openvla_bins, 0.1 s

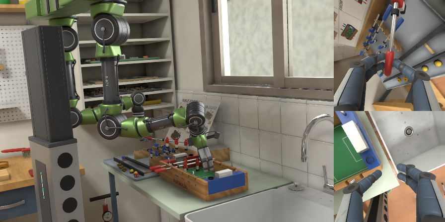R 158 224 1488, 27 96 8, 13 4 -99, 33, tips 0 -26 145, 12 24 146, -12 25 146. L -105 145 2016, 29 71 64, -27 70 -66, 11, tips 0 14 144, 12 -15 146, -12 -15 146. Base. Camera 589, -7 -99 -13

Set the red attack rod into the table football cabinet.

128 128 128 128 128 128 66 128 128 128 128 128 128 128 128 128 134 130 110 122 118 128 0 128 128 128 128 128 128 128 128 128 128 128 128
